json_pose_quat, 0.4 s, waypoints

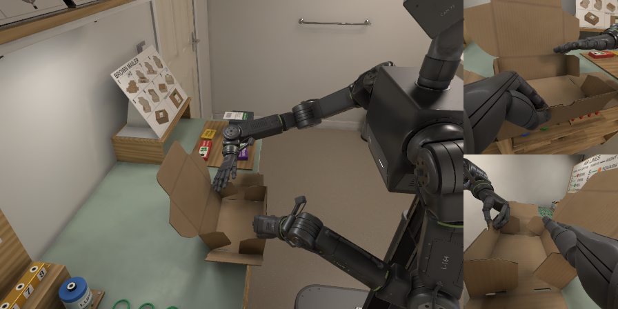R 497 -117 919, -41 48 -78, 43 85 30, 25, tips 46 87 63, 23 121 81, 3 129 85, -15 121 82, -34 103 71. L 396 33 917, 2 -71 -70, -100 -3 1, 0, tips 12 -29 104, 15 -39 104, 4 -42 104, -10 -42 102, -22 -42 92. Base. Camera 405 684 1599, 11 -82 -56, -99 -13 -1
{"right": {"position": [0.497, -0.117, 0.919], "rotation": [0.257, -0.172, -0.928, -0.209], "gripper": 0.025, "thumb": [0.046, 0.087, 0.063], "index": [0.023, 0.121, 0.081], "middle": [0.003, 0.129, 0.085], "ring": [-0.015, 0.121, 0.082], "little": [-0.034, 0.103, 0.071]}, "left": {"position": [0.396, 0.033, 0.917], "rotation": [0.269, 0.664, -0.641, 0.275], "gripper": 0.000, "thumb": [0.012, -0.029, 0.104], "index": [0.015, -0.039, 0.104], "middle": [0.004, -0.042, 0.104], "ring": [-0.010, -0.042, 0.102], "little": [-0.022, -0.042, 0.092]}, "base": [0.000, 0.000, 0.000]}

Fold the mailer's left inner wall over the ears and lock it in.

{"right": {"position": [0.484, -0.118, 0.904], "rotation": [0.234, -0.170, -0.933, -0.214], "gripper": 0.024, "thumb": [0.046, 0.088, 0.062], "index": [0.023, 0.122, 0.080], "middle": [0.004, 0.129, 0.086]}, "left": {"position": [0.396, 0.033, 0.916], "gripper": 0.001, "thumb": [0.012, -0.044, 0.098], "index": [0.016, -0.029, 0.099], "middle": [0.004, -0.040, 0.103], "ring": [-0.010, -0.040, 0.101], "little": [-0.023, -0.041, 0.091]}}
